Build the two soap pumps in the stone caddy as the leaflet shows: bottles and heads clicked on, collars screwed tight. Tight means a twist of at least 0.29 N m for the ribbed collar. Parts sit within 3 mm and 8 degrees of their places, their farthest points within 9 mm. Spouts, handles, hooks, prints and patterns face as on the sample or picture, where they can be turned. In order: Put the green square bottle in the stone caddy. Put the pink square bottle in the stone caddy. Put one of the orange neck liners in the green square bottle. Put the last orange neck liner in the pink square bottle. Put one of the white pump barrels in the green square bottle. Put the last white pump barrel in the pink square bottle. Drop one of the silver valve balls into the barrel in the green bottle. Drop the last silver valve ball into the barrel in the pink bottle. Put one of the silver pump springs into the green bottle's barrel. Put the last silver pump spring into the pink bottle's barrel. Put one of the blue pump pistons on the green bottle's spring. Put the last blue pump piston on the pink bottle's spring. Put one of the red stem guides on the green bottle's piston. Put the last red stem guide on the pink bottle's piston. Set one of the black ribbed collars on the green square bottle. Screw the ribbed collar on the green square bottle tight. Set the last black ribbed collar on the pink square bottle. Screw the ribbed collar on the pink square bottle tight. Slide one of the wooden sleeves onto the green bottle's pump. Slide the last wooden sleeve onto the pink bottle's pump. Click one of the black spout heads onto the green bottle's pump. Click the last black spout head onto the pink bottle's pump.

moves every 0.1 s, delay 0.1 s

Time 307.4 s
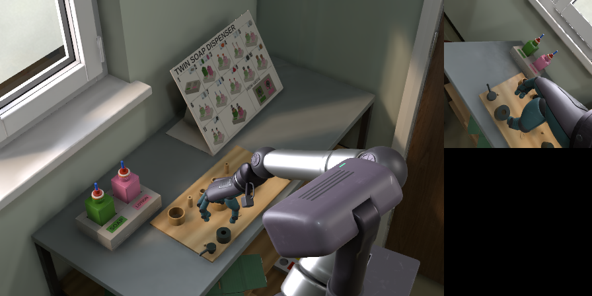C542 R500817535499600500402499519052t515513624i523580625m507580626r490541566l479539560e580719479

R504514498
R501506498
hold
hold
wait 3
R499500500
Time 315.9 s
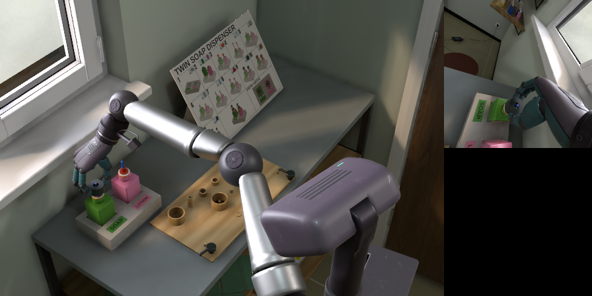C542 R418796546498600503416500445032t516521624i524568625m506568626r490543556l478542551e512746512

R501505500500505500500
R501504499500510500500
R501503499500513500500
R500503499500513500500
R501502499501510500500
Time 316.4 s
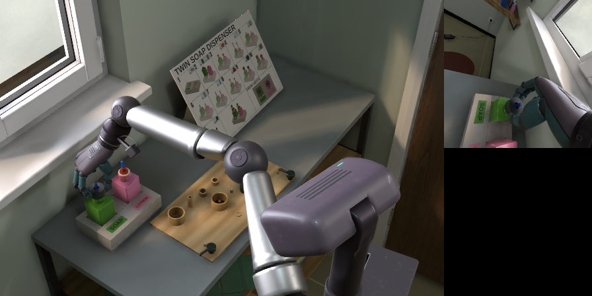C542 R418799546499600503411500454032t516521624i524568625m506568626r490543556l478542551e515745512

hold
R501500499
hold
hold
R500499499500501500500
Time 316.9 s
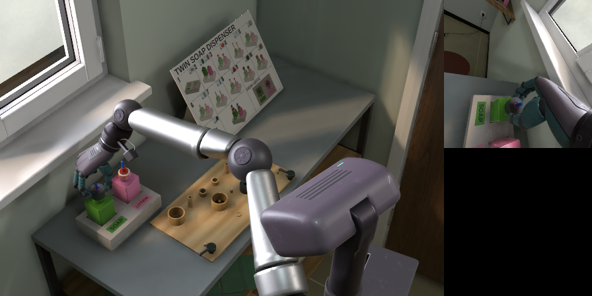C542 R418800546499600504408500461032t516521624i524568625m506568626r490543556l478542551e517742511

R500500499501505500500
R500502499501510500500
R500502499501515500500
R501503499501519500500
R501503499500522500500
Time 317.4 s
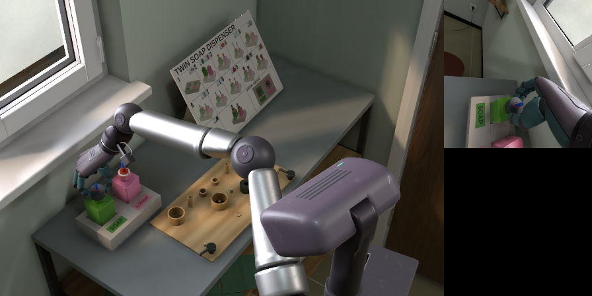C542 R418801546500600504404501472032t516521624i524569625m506568626r490543556l478542551e519740510

R501503500500523500500
R501503500500524500500
R501503500500524500500
R501502500500524500500
R501502500500524500500
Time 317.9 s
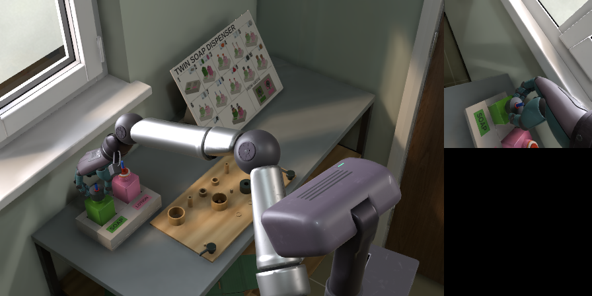C542 R418801546501600504400501506032t515521624i524568625m506568625r490543556l478542551e521730504

R501502500500524499500
R501502500500524499500
R501503500500524500500
R502502500501524500500
R502502500501524500500
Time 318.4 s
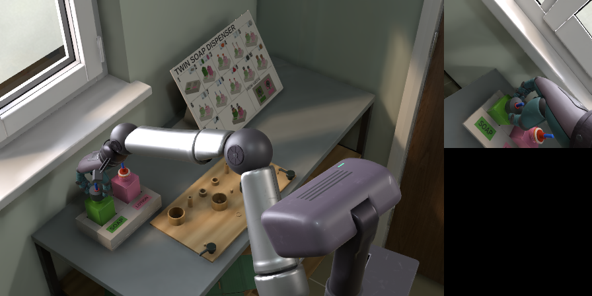C542 R418801547502600503408501540032t515521624i524568625m506568625r490543556l478542551e516720494

R502503500500524499500
R502502500500524499500
R502502500500524499500
R502503500500524500500
R502503500500525500500
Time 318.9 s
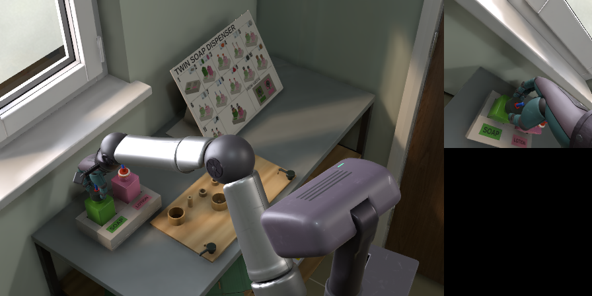C542 R418801547503600502428501569032t515521624i524568625m506568625r490543556l478542551e506714482

R502503500500525499500
R502503499500524499500
R502503499500524499500
R502503500500524499500
R502503500500525499500t501518496i498492499m500491497
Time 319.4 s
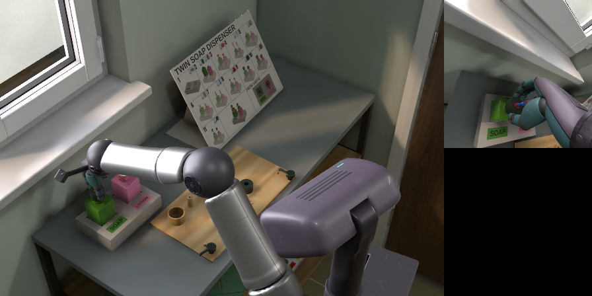C542 R419801547503600501456501590032t515521624i524568625m506568625r490543556l478542551e496714473

R502503500500525499500
R502503499500524499500
R502504499500524499500
R502504499500524499500
R502504499500525499500
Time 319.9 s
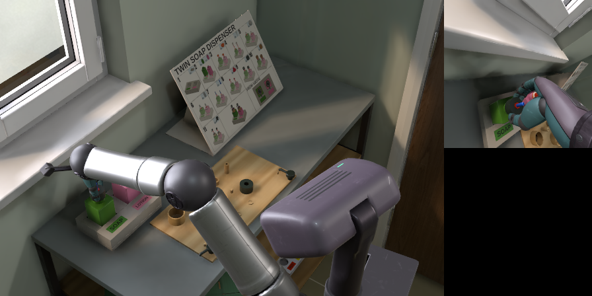C542 R419801547503600500490500600032t515521624i523568625m507568625r490543556l478542551e487717467

R502503499499524499500
R502503499499524499500
R502504499499523499500
R502504499500520499500
R502504499499516499500
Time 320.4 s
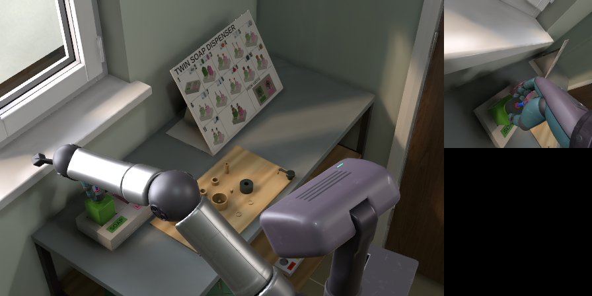C542 R419801547503600498525501597032t515521624i523568625m507568625r490543556l478542551e480723466

R502503499499511499500
hold
hold
hold
hold
R501499500500500500500
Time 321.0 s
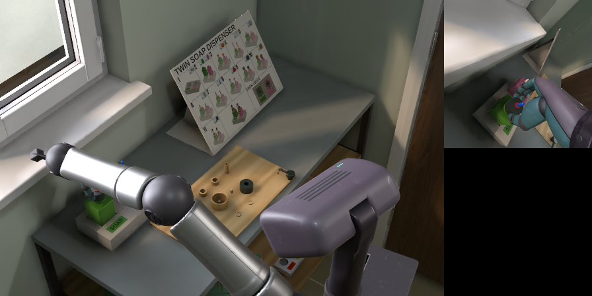C542 R419801547503600498537501593032t515521624i523568625m507568625r490543556l478542551e476726466

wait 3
Rt501511498i499496499m500494498
Rt500502500i500499500m500499500
Rt500498500i500502500m500502500
Rt500497500i500504500m500504500
Rt500493500i500509500m500510500r500499501l500499501
Rt500493500i500509500m500510500r500499504l500500503
Rt500497500m500506500l500499503
Rt500501500i500502500r500499507l501498506
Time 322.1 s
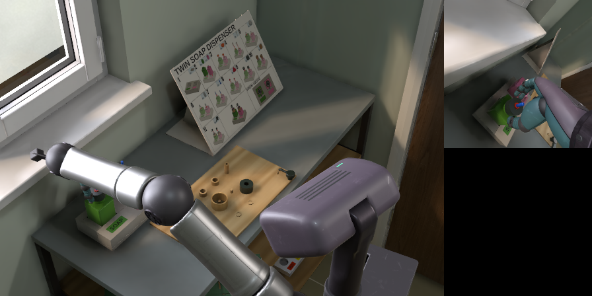C542 R419801547503600498537501593050t515513625i523578626m507578626r490542559l478541553e476726466

R501500499500497500500
R501502498500489499500m499500500r500499505l500500503
R501503498500476499500r500500502l500500502
R501501498499461500500r500500502
R501499499499448500500
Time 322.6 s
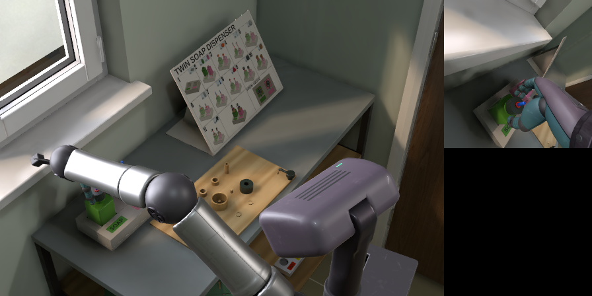C542 R419802546505600498520501598049t515515625i523578626m506579626r490540565l478539558e478724466

R501497500500440501500l501500501
R501497500500438501500
R501497500500441501500
R501497500500446501500
R501497501501450502500e552509553
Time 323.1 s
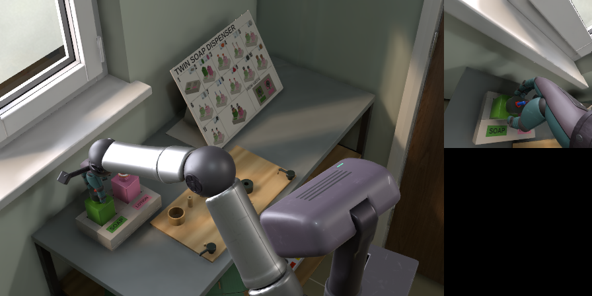C542 R419802546506600501440503580049t515515625i523578626m506579626r490541566l479539560e497714473

R501498500500451502500
R501498501500450502500
R502498500499447501500
R502499500499442501500
R502499499499437501500
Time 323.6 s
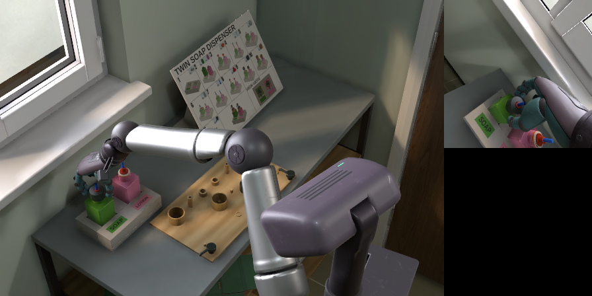C542 R419802546503600505402503518049t515515625i523578626m506579626r490541566l479539560e516722496

R502500499499436502500
R502500499498441502500
R502500499498453501500
R501500499499467500500
R501500498499481500500
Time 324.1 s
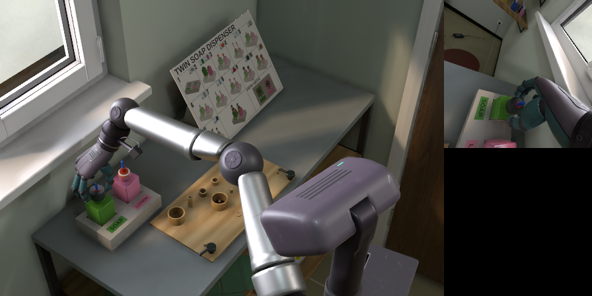C542 R419802546498600505420501440049t515515625i523578626m506579626r490541566l479539560e513745511

hold
hold
R501499499
hold
Rt500504500i500496500m500496500
R500498500499501498500t500505500i500495500m500495500
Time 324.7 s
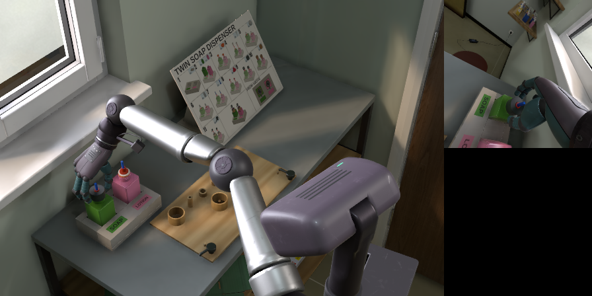C542 R419802546497600504428501431049t515515625i523578626m506579626r490541566l479539560e507750512

R500497500497501497500t500505500i500495500m500495500
R500497500497500497500t500505500i500495500m500495500
Rt500505500i500495500m500495500
R501498499499500499500t500505500i500495500m500495500
Rt500500499i500499500m500495500
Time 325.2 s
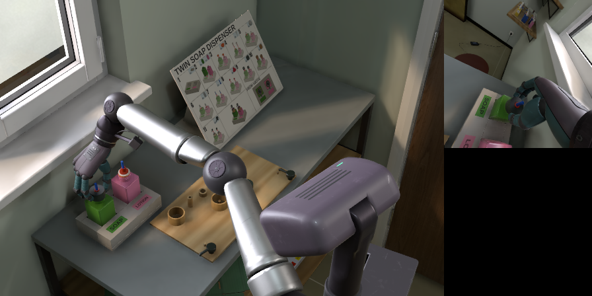C542 R419801546500600501427501431035t515521625i523571626m506571626r490541566l479539560e503752511

Rt500507499i500496499m500497499r500500499
R501499499t501514496i499493498m500494497r500500497l500500497
Rt501517496i499493498
Rt501514497r500500497l501500497
Rr500500497l501501498
Rl501501498
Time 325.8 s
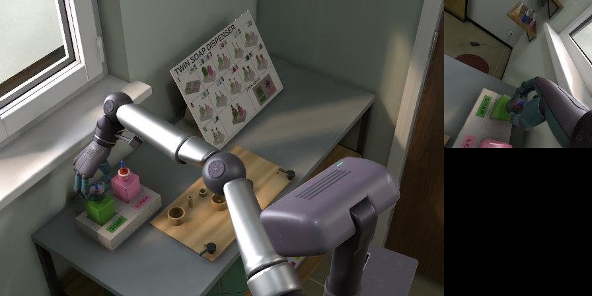C542 R419801546501600500427501431032t515523624i523570625m506570625r490540563l479539557e503752511

Rr500500497l500500498
Rt502514497m500493498r500500497l500500498
R501499499500504500500i499493499l500500498
R501500498500509500500t502515497r500501497l500501498
R501502499500520500500t502516497i499492499l500501498
R502504499500530500500t502517496i499491498m500492497r500501498
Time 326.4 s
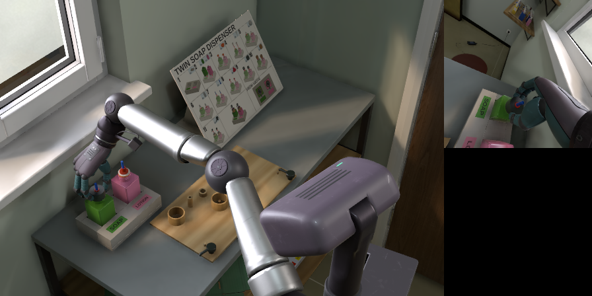C542 R419801546501600500423501436032t515523624i523570626m506570625r490541558l478541553e505751511

R502504499500539500500t502519495r500501498l500501499e540467497
R502504500500544500500l500501499
R502503500500546500500r500501499
R501503500501547500500t503518496i499491498m500491498r500501499
R501502500501545500500
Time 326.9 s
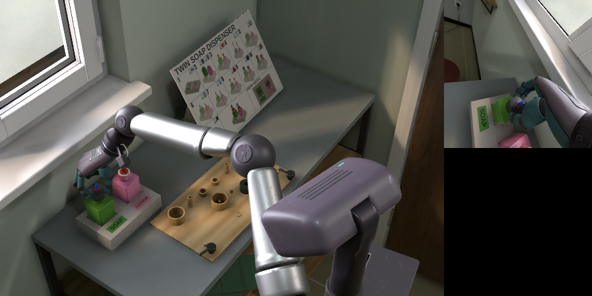C542 R419802546501600499401501489032t514523624i524570625m506570625r490542556l478542551e519737509

R501502500501542500500
R501502499500538500500
R501502499500535500500
R501503499500532500500
R501503499501530500500
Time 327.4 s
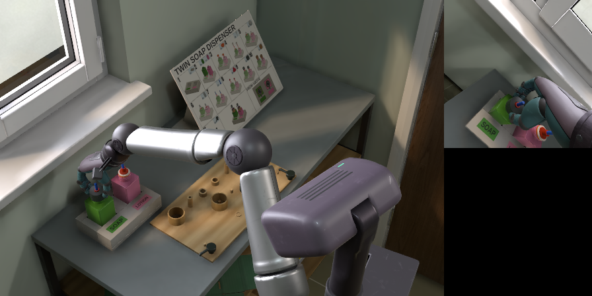C542 R419802546500600499411501546032t515523624i524570625m506569625r490543556l478542551e515720494

R501503499501529500500
R500502499500530499500
R500503499500531499500
R500502499500532499500
R501502499501534499500
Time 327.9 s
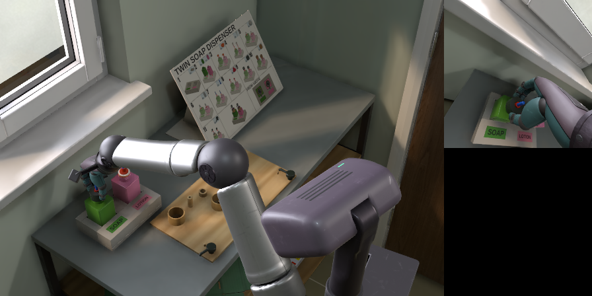C542 R419802546500600499439501579032t515523624i524569625m506569625r490543556l478542551e503713479

R500502499501536499500
R500503499501540499500e463511475
R501503499500543499500
R501503499500545499500t504519496
R500504499500544499500
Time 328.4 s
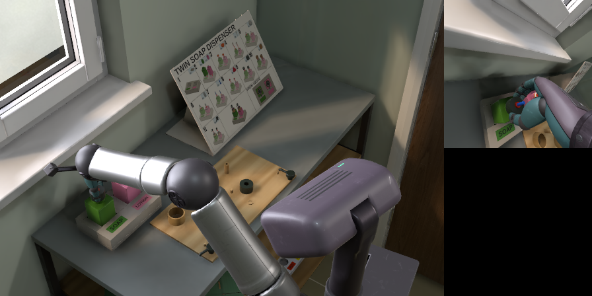C542 R419802546499600499491501600032t515523624i524569625m506569625r490543556l478542551e489716467

R500504499501538499500
R500504499500529499500
R500503499500518499500
hold
hold
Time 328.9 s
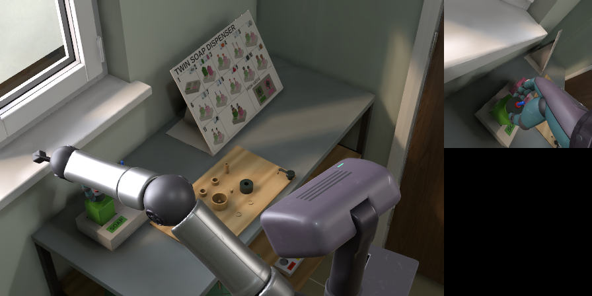C542 R419802546499600500535500594032t515522624i524569625m506569625r490543556l478542551e477724465

hold
hold
R501499500500500500500
hold
hold
hold
R501499500
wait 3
Rt502516496i499493498m500494498
Rt501506499i499497499m500498499
Rt500499500i500501500m500501500
Rt500497500i500503500m500503500
Rt500495500i500505500m500505500
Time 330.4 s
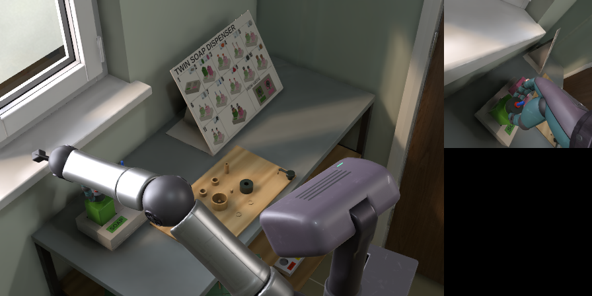C542 R419801546499600500537500593035t516521625i524571625m506570625r490543556l478542551e477725464

Rt500493500i500508500m500509500r500498503l500499501
Rt500495500i500506500m500507500r500498506l501498505
Rm500504500r500499505l500498504
Rr500499503l501498506
Rt500501500r500500502
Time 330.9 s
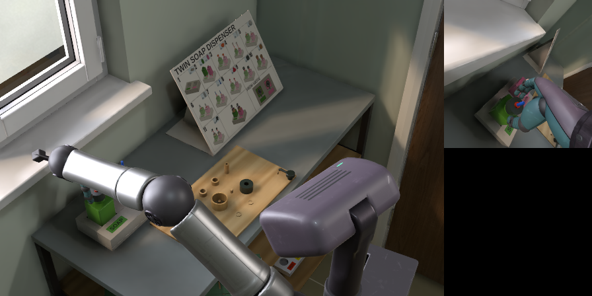C542 R419801546500600500537500593049t515514625i524579625m506579625r490541561l478540555e477725464

R501500500500499500500r500500502l501499504
R501502499500492500500r500500502
R500503498500482500500r500500502
R500501499500466500500r500500502
R500498500500452500500r500500502
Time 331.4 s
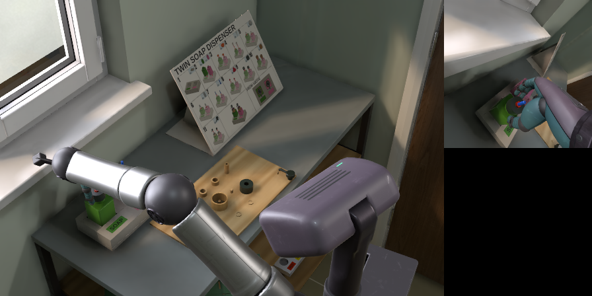C542 R419802546500600500525500597048t515515625i524579625m506579625r490540564l479539559e478723464

R501497501500443500500
R501496501500439500500
R501497500500441501500
R501496500500445501500
R501496501500450502500
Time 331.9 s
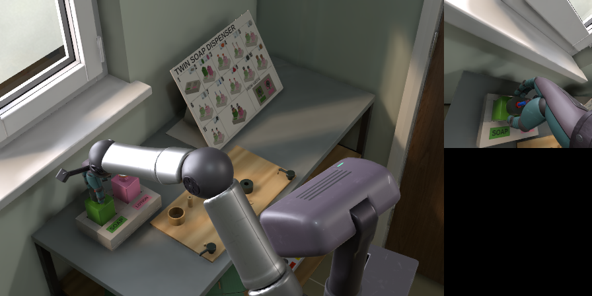C542 R418802546502600499446502584048t515515625i524579625m506579625r490540566l479539560e496713472

R501496501500452502500e551519558
R502497501500451502500e548530561
R502498501499448501500
R503498500499442501500
R502499499499437501500
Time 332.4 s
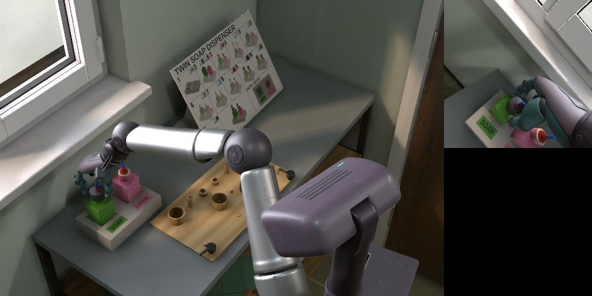C542 R419802546502600500403502526048t515515625i524579625m506579625r490540566l479539560e516721495

R502499499499435502500
R501499498499436502500
R501499498498447501500
R501499498498461500500
R502500499499477500500
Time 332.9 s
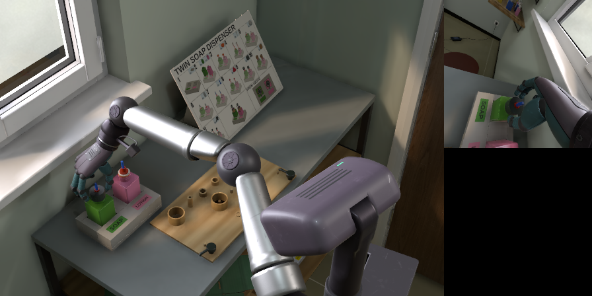C542 R418801546500600501418501443048t515515625i524579625m506579625r490540566l479539560e511746511

hold
hold
hold
hold
Rt500505500i500495500m500495500
R501499498500499500500
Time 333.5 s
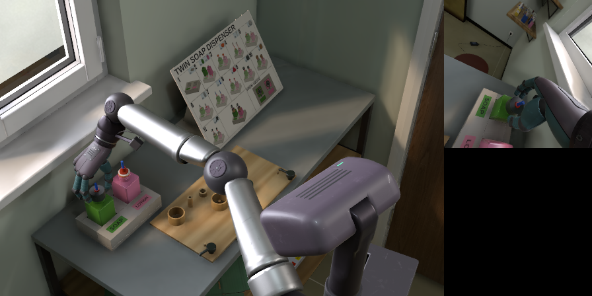C542 R419801546500600500427500432048t515515625i524579625m506579625r490540566l479539560e504752511

Rt500505500i500495500m500495500
Rt499504500i500495500m500495500
Rt499504500i500495500m500495500
Rt500501500i500495500m500495500
Ri500499500m500499500
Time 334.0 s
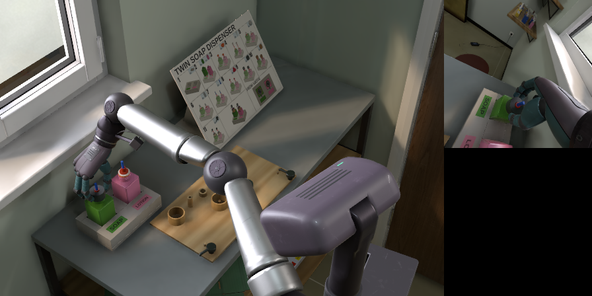C542 R419801546500600500428500431035t515521625i524571625m506572626r490540566l479539560e504752511

Rt501508498i499497499m500497498l500501499
R501499499500503500500t501516497i499494499m500494498r500500497l500500498
R501500499500508500500t501521495i499491498m500491497l501500497
R501501499500517500500t501519495l501500497
R502504499500527500500t502520495i499491498m500490497r500500497
R501504499500536500500l500500497
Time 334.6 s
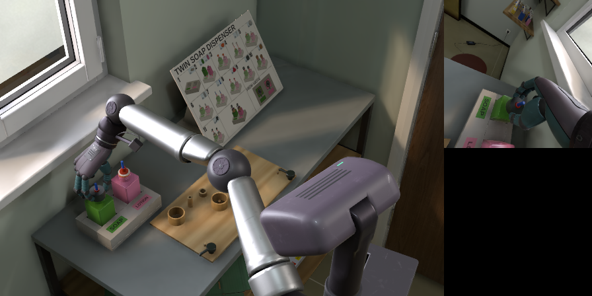C542 R419802546500600500422500437032t515523624i524569625m506570625r491540563l479539557e507750512

R501504500500542500500r500500497e535464491
R501504500500546500500r499500497l500501498
R501503500500547500500
R501503500500546500500r500501498l500501498
R501502500500543500500
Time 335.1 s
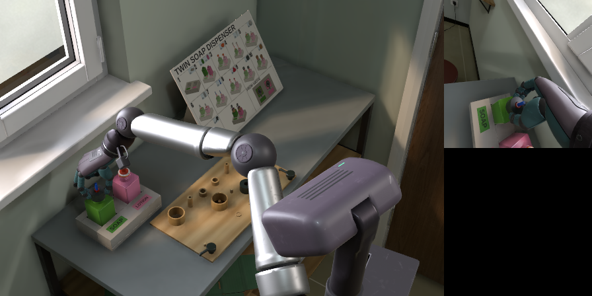C542 R419802546501600500400501492032t515523624i524569625m507570625r490540559l479540553e519734507

R501503500500539500500
R501503500500536500500t503519495r500501498l500501499
R501503500501533500500
R501503500501531499500
R501503499500530499500r499502499l500501499
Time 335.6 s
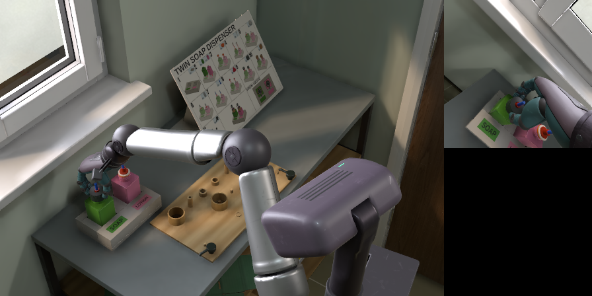C542 R419802546500600499412500547032t515523624i524569625m507570625r490542556l478541551e514718491

R501503499500529499500
R501503499500530499500
R501503499500531499500
R501503499500533499500
R501502499501536499500
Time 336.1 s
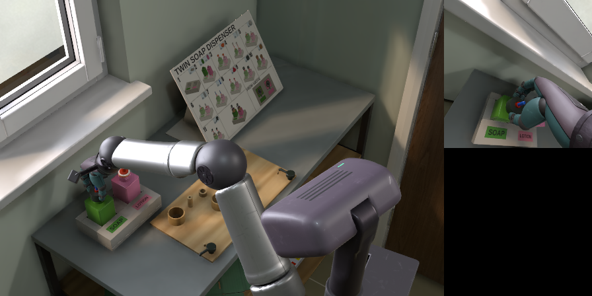C542 R419802546500600499440501580032t515523624i524569625m507570625r490543556l478542550e501713476

R501503499501539499500e463509473
R501503499501543499500
R501503499500545499500
R501504499500545499500
R501504499500540499500
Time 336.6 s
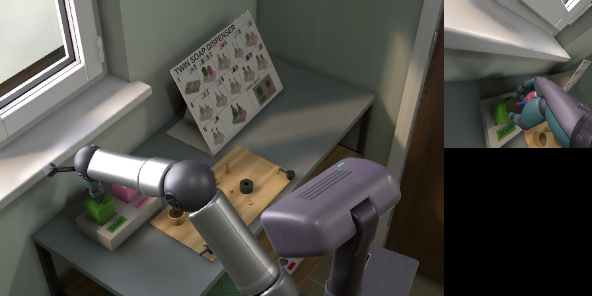C542 R419802546499600499493501600032t516523624i524569625m507570625r490543556l478542550e486717465

R501504499500532499500
R501504499500521499500
R501504499500512499500
hold
hold
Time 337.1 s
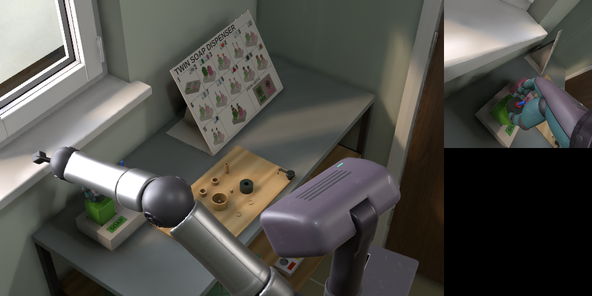C542 R419802546499600500535500594032t516523624i524569625m507570625r490543556l478542550e476724464

hold
R501499500500500500500
hold
R501500500
hold
R501499500
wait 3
Rt502519496m499492498
Rt501509498i499496499m500496499
Rt500499500i500501500m501500500
Rt500498500i500502500m500502500
Rt500496500i500504500m500504500
Rt500493500i500509500m500508500r500498502l500499502
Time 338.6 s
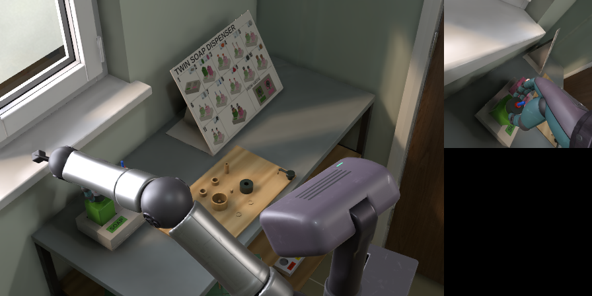C542 R419802546499600501537500593035t515520624i524571625m507571625r490543556l478542550e476725463

Ri500507500m500507500r500499504l500499503
Rt500497500r500498507l501498506
Rl501499503
R501501499499494500500i499500500r500499503
R501503498499485499500r500500502l500500502
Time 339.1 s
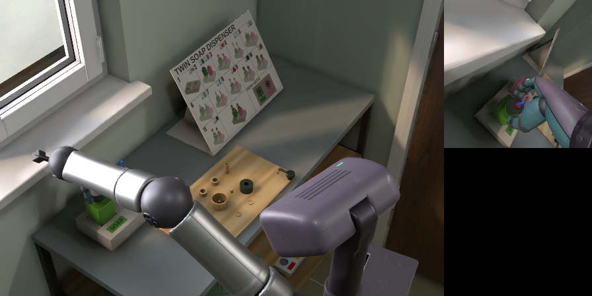C542 R419802546499600500537500593049t515514624i524578625m507579625r490541562l478540556e476725463

R501502498499470499500r500500502l500500503
R501500499500455500500r500500502
R501497501500445501500r500500502
R501496501500440501500l501500501
R501496501500441501500
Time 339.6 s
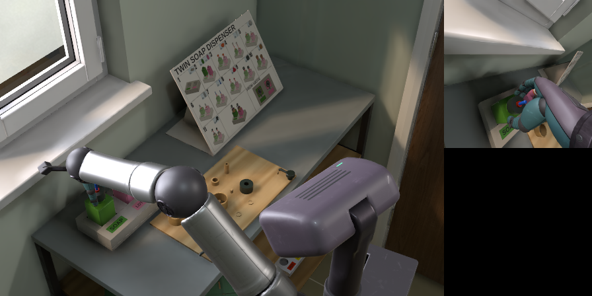C542 R419803546501600499491501600049t515515624i523578625m507579625r490541565l478540558e485717465

R501496501500444501500
R501496501501449502500r500499501l500499501
R501496501500452502500
R502497501500452502500e549526560
R502497501500449501500
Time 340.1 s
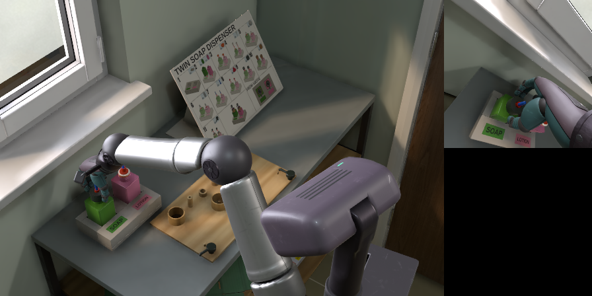C542 R419802546502600499422502563049t515515624i523578625m507579625r490540566l479539560e507715483

R503498501499444502500
R502498500499438502500
R502499499499435502500
R502499499499435501500
R502499499499444501500
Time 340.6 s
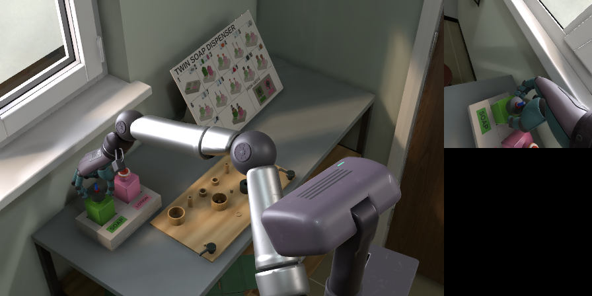C542 R419802546501600501401501485049t515515624i523578625m507579625r490540566l478539560e518734507

R501499499499456500500
R501499498499472500500
R501499498
hold
hold
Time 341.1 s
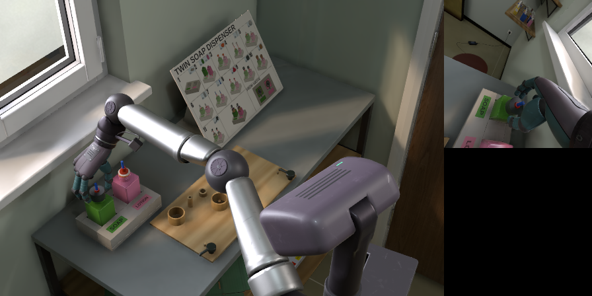C542 R418801546500600501427500432049t515515624i523578625m507579625r490540566l478539560e504751511

hold
Rt500501500i500499500m500499500
Rt500505500i500495500m500495500
R501499499500499500500
Rt500505500i500495500m500495500
Rt500504500i500495500m500495500
